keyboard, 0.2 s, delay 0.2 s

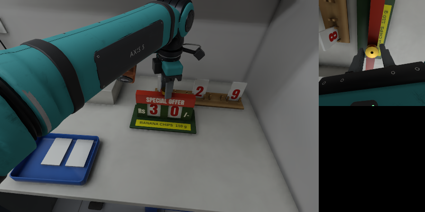R 36 354 448, -1 100 1, 25 1 -97, 38. Camera 497, 3 69 72, 100 -4 0

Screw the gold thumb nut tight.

> a1 r1 q2
